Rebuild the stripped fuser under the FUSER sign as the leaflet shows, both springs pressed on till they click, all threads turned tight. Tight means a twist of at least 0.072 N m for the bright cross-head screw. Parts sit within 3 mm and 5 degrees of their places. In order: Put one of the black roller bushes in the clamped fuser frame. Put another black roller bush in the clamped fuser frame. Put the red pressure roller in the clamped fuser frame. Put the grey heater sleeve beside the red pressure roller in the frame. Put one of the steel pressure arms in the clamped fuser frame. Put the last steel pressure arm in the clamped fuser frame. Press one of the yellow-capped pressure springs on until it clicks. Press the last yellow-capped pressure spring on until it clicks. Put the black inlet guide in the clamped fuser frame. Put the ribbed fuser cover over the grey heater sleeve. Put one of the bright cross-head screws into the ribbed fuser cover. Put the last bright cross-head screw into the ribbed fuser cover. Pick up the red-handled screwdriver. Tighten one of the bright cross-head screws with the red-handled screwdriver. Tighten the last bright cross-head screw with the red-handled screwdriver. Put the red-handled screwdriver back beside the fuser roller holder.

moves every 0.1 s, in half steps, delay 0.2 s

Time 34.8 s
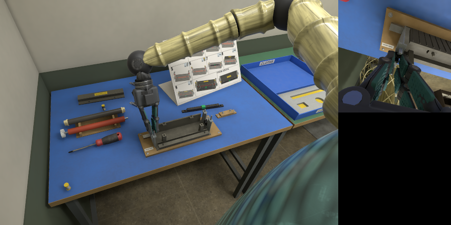C544 R488642379518587454592501538011e589546410

R500486500
hold
hold
hold
R498508502
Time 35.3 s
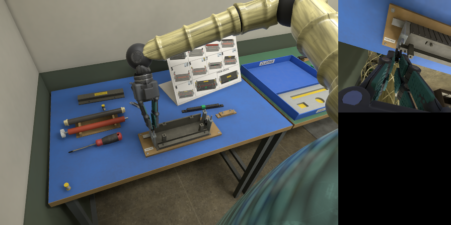C544 R488636379518587454592501538011e590544410

R500518502498500500500
R500522502
R498524500
R498522498
R500520498
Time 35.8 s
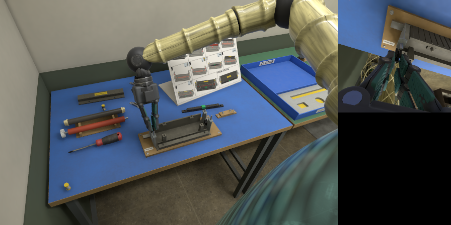C544 R487640379518586453592501538011e589545410

R500512500
hold
hold
R498500500500500500510
R498498500
hold
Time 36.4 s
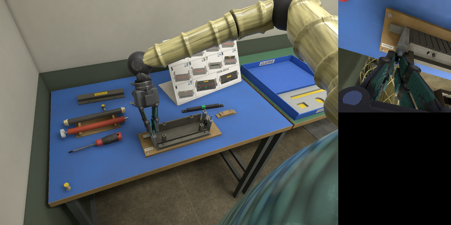C544 R488643379518586453592501538011e588547410

hold
hold
hold
hold
hold
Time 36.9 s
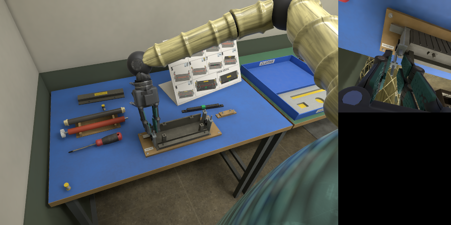C544 R487643379518586453592501538021e588547410

R500484498e506498499
R500466498e513492499
R498450500502504500500
R491444502504510501521
R470460508510528502500
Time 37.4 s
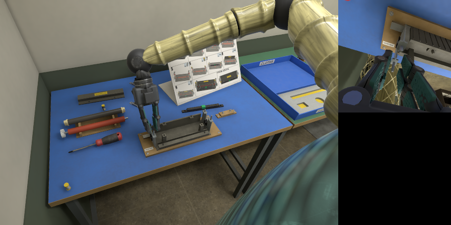C544 R488640379518586453592501538021e589546410

R448482516516548503500e500484498
R426494523520560502500e486482499
R412500529522564501500e463478500
R404506531523564499500e443474500
R399510532521566496500e425470499
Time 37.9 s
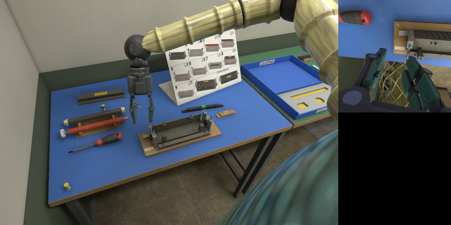C544 R477631382502591459600500506042e589540409

R399516532522566494500e411470496
R403518533522564492500e400470491
R406524531520564490500e391470485
R408530530519566488500e378476479
R417540528518566483500e377488474
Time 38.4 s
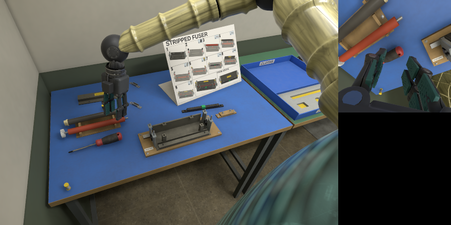C544 R451635391489598481586499448042e568532408

R432544525516562483500
R456542515511550488500
R478534508506536491500
R495518503505518495500
hold
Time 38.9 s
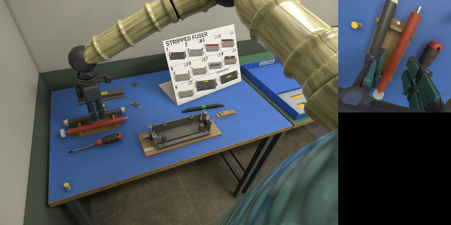C544 R431645397498600498544499410042e538530402

hold
R498500500500500500500
hold
R500502498
R502510490
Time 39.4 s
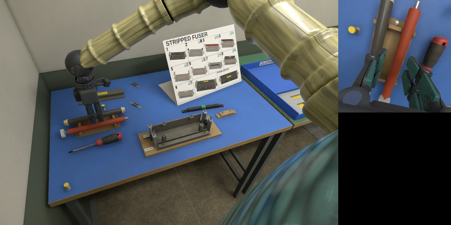C544 R430647398500600500537500407042e534530400

R504522482e500514502
R503532486
R501534494
R498532498
R500528498
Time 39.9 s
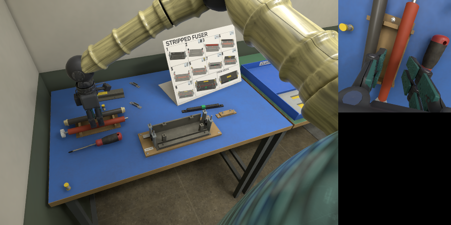C544 R431652395500600500537500407042e534532400

R500514500
hold
hold
R500500498500500502473
hold
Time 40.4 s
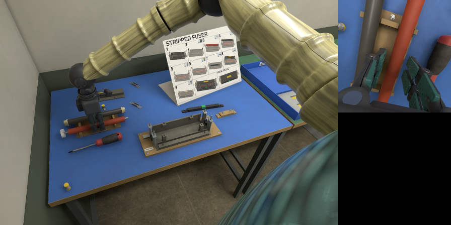C544 R431657395500600500537500407042e532535400

R500500500
hold
hold
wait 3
R500484500
R502466500e512484502
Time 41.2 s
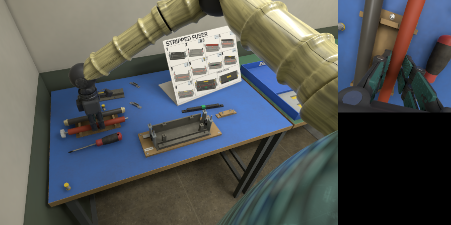C544 R431658395500600500537500407023e532535400

R513450499e524470503
R529444496e536464505
R562446495e563458511
R593450493498500498500e587454514
R612462491e601456513
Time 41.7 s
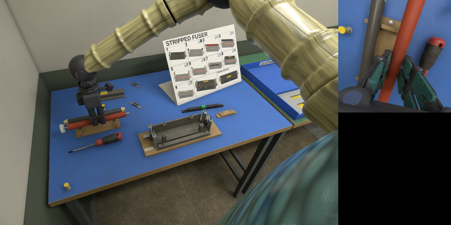C544 R434648395499600501537501407023e538529401

R618468492e608462510
R622476493e611470507
R622480491499500496500e611480505
R625484489e614488501
R622488491e617490496
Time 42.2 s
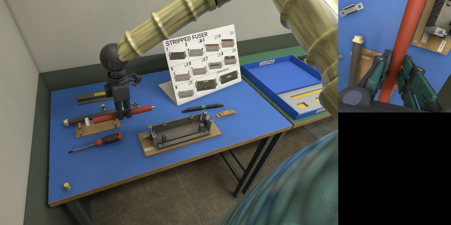C544 R463638394500600500537501407023e565518405

R622492491e617496490
R624494491e620502484
R618496492501500496500e616510481
R606502492
R577510494
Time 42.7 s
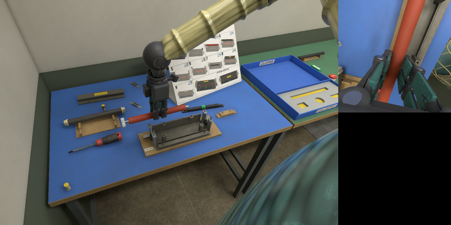C544 R496635392501600500537500407023e599516403

R548516496
R521524498
R506530499
R500520500
hold
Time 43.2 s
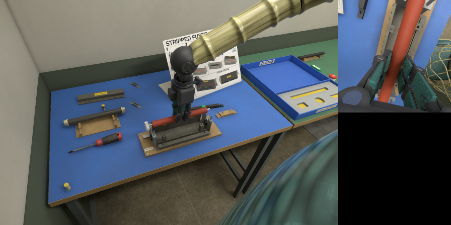C544 R514639390502600501537500407023e616519400

hold
R502502498
R504510499
R502518498e497512504
R500522498e495514505
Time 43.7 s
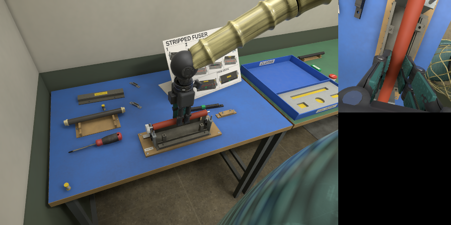C544 R515642391502600501537500407023e615520401

R500524498e489512506
R502522500e491510504
R502520500e491510504
R500518498e491512504
R498512498e493508503
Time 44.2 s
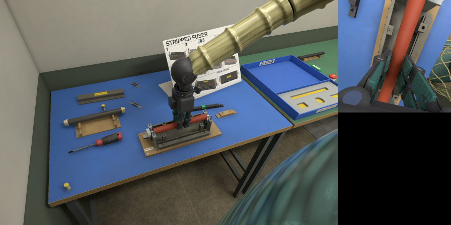C544 R515648391502600501537500407023e613523402

R498506498e496506501
R498506498e500506502
R500512500500500502500
R502516500499500504500
R500514500499500504500
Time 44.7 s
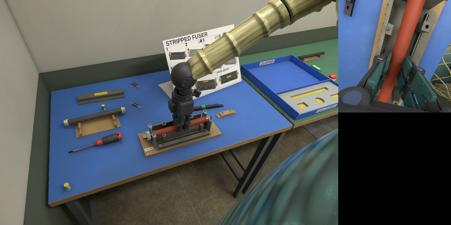C544 R515651390502600501537500407023e612525403

R500508500
hold
hold
R500500498500500500510
R500498498500500500506
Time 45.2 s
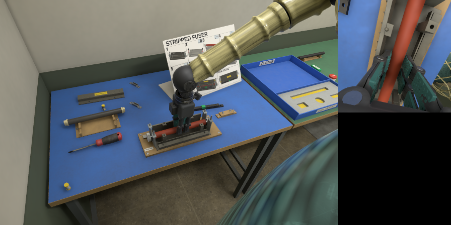C544 R515654391500600500537500407023e613527403

hold
hold
R498500502
hold
hold
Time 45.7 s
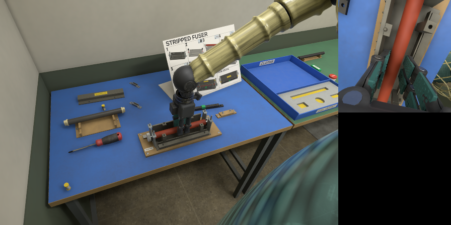C544 R516654390500600500537500407029e613527403

hold
R498484502
R498468500
R498450500
R496444497498500498512e519482490
R485450501
R470464506500500500500
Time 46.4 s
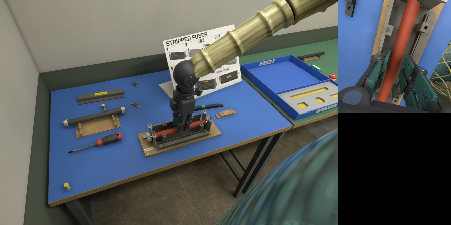C544 R516648391500600500537500407030e615524402

R439472516
R412478520
R393484525e394484519
R384490527e388494517
R384496527e387502513
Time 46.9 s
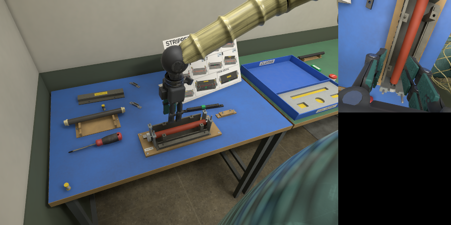C544 R503638393500600500537500407041e605518402

R384500529e390506510
R384504529e392512506
R384506527e393516502
R386508527e394524498
R386510529e395528494
